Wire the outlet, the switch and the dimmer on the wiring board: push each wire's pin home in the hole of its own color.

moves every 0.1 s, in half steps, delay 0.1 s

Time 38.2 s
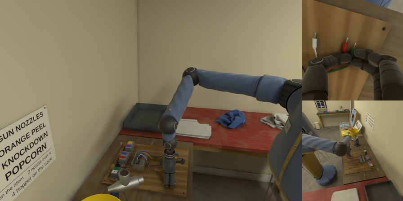C521 R525713475500600500498500400002t500485658i515513660m485506660e567584565

R501488498
R499472497499498504500t500503499
R496452499497494508500t500504499i500497499m500497498
R484436501495488511500e525462524
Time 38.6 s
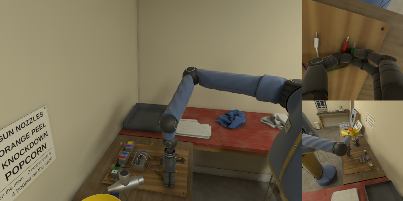C521 R525711475499600499499499400001t500485658i515512660m485506660e568583565

R467430499493482514500t500505498i500496498m500496498
R451432498489478519500i500495498
R441442498488476521500
R434446501489476524500m500496498
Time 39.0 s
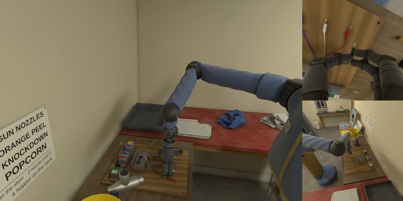C521 R518697475488599493512494401000t500487658i515512660m485506660e574575571

R432452500487476525500e543494537
R430458500487474525500
R428464502487474525500
R426468502487474525500m500496498
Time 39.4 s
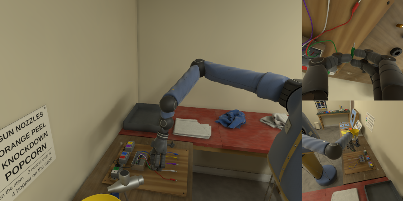C521 R503687475474595481532490406000t500487658i515512660m485505660e581573578

R425472507487476525500
R422478507486476527500e530524523
R419484512486474527500
R418490514487474525500
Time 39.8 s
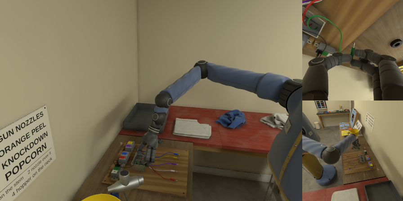C521 R488681476464588468549489414000t500487659i515512660m485504660e588577583

R415496517486474524500
R412504522485474526500
R410514525486476527500e492546494
R414526526487478525500t500505497i500495498e483544486
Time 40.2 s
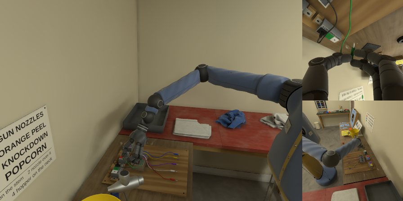C521 R466679480457575450569492428000t500487659i515512660m485504660e589584584

R422534522490480522500
R441540515492484519500
R467542506494490513500
R486534500495494507500
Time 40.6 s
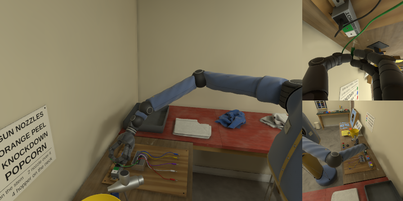C521 R449685485455564438580498441000t500487658i515511660m485504660e584593580

R497516498
hold
hold
hold
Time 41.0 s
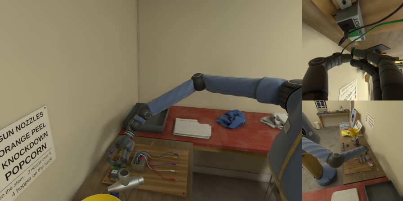C521 R447690485455561435582500443000t500487658i515511660m485504660e583597579

hold
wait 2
R497502498502502501500
R493510500
R496514502
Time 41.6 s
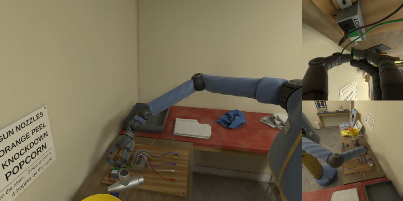C521 R446691485455562436582500442000t500487658i515511660m485504660e583597578

R501514506
R505510506
R507508505
R506506502
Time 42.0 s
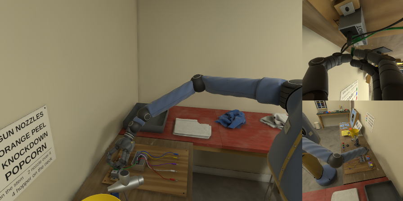C521 R446694486454562436582500442000t500487658i515511660m485504660e583599578

R504504501
R504502501
R507502505
R508502506
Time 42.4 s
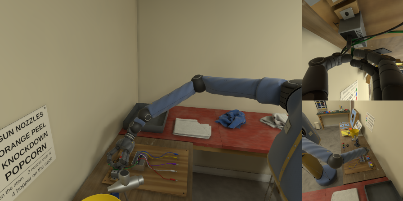C521 R446695487454562436582500442000t500487658i515511660m485504660e583600578

R508502506
R507498507
R509498508504500498500
R509498511505500496500
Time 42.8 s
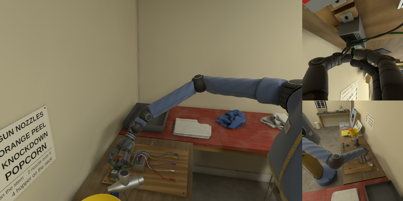C521 R448695488454562436582500442000t500487658i515512661m485504660e585600579

R511500512505500496500
R514502512505500496500
R513504509505500496500e498486499
R508506506504500498500e495490497
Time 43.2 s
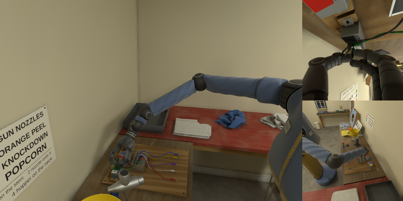C521 R449695491456565438582500442000t500486659i515511661m485503659e585597580

R506506502504500498500e493500495
Rt500506497
hold
hold
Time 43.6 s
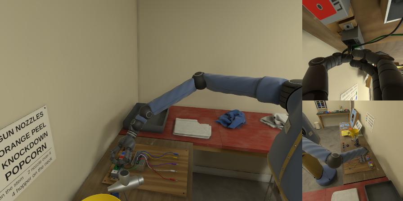C521 R450696492456567439582501442000t500487658i515507658m485503658e585595580

Rm500497500
hold
Rm500497499
Ri500499500
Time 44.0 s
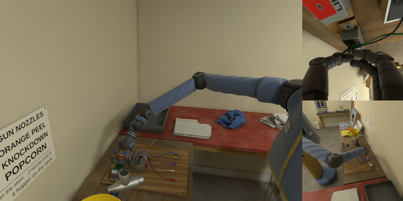C521 R450696492456567439582501442000t500487659i515507658m485503659e585595580

hold
R502504497
R504508498
R505512496
R503516495
R502516497
